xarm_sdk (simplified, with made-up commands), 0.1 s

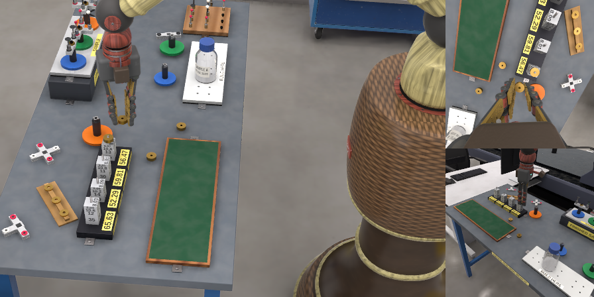R 756 20 116, -1 0 -100, 95 31 -1, 21. Camera 529 1379 1231, -1 -75 -66, -100 -3 4
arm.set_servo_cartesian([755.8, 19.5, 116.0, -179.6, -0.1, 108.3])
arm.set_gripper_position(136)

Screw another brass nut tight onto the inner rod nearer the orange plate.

arm.set_servo_cartesian([766.9, 58.5, 125.1, -179.8, -0.4, 132.8])
arm.set_gripper_position(76)
